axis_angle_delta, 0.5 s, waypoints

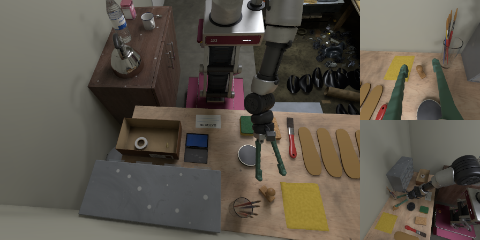R 799 165 163, 76 24 -60, 31 -95 1, 70. Camera 967 -72 860, -46 -14 -88, -11 99 -10

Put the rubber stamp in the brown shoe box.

position: 1.8 2.5 -3.1; rotation: -0.23 -0.73 0.65 0.6
